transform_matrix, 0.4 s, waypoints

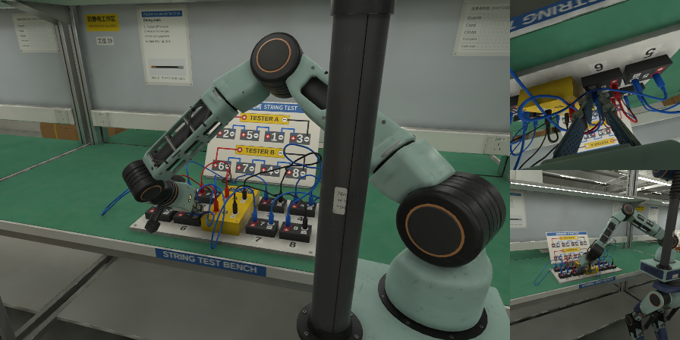R 266 564 909, 76 9 -64, -11 99 1, 12. Base. Camera -438 103 1357, 86 34 -37, 37 -93 -1
matrix: -0.636 -0.106 0.765 0.266 -0.063 0.994 0.085 0.564 -0.769 0.006 -0.639 0.909; gripper: 0.012
base: 0.000 0.000 0.000

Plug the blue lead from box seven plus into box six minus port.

matrix: -0.632 -0.108 0.767 0.267 -0.068 0.994 0.085 0.563 -0.772 0.001 -0.636 0.910; gripper: 0.023
